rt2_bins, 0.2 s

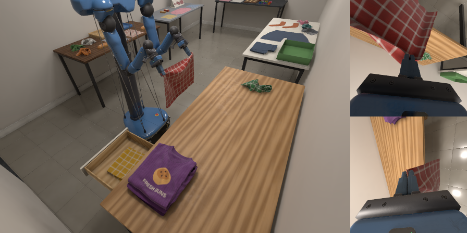R 513 -184 1141, 64 -19 -74, -76 -8 -64, 6. L 510 202 1139, 67 1 -74, -20 96 -17, 2. Base. Camera 1247 -1082 1798, -42 59 -68, 83 55 -4

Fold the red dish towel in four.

0 130 128 128 128 128 128 255 130 128 129 129 127 127 254 128 128 128
